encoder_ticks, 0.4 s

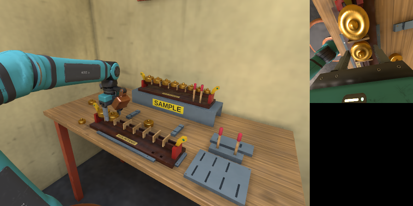R joints -42 -20 121 0 79 108, 350 262 87, 0 -1 -100, 91 41 0, 69. Base. Camera 147 -459 479, 48 78 -41, 85 -52 1
1566,1825,3425,2045,2944,3279,69,0,0,2048

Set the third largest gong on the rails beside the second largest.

1568,1824,3405,2045,2964,3277,69,0,0,2048
